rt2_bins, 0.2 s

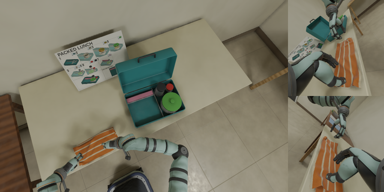R 500 -97 856, 5 10 -99, 43 90 11, 40, tips 13 13 104, 18 66 105, 4 66 105. L 501 102 856, 7 -9 -99, -55 83 -11, 41, tips 13 -13 104, 18 -66 105, 3 -66 105. Base. Camera 426 -231 1823, 27 -18 -95, -44 -90 5

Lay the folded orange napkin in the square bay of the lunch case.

0 129 147 122 123 129 150 122 128 128 128 128 128 128 128 128 128 143 112 122 132 130 104 121 128 128 128 128 128 128 128 128 128 128 128 128
